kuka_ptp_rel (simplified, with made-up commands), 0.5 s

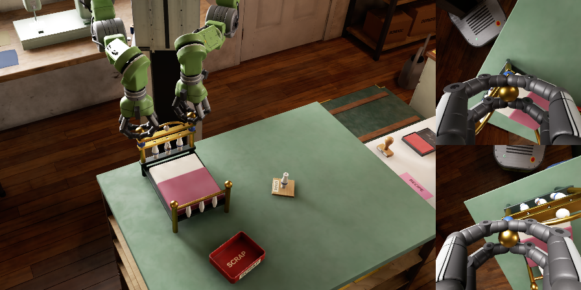R joints -20 -21 72 61 122 145 45, 448 -62 178, 0 0 -100, -13 99 0, 0, tips 19 -6 130, 18 7 130, -18 8 130, -18 -6 130. L joints -20 -46 85 70 54 -141 -49, 376 92 179, 0 1 -100, 55 84 0, 0, tips 19 5 130, 18 -9 130, -18 -6 131, -18 6 130. Torso joints 843. Base. Camera 1484 98 1117, -72 5 -69, 4 100 3

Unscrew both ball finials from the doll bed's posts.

R: PTP_REL {A1 0.01, A2 -0.30, A3 0.24, A4 -0.26, A5 0.77, A6 -0.97, A7 -63.73}
L: PTP_REL {A1 0.05, A2 0.35, A3 -0.57, A4 0.18, A5 -0.01, A6 0.07, A7 64.55}
SET_torso({t1 1.9})
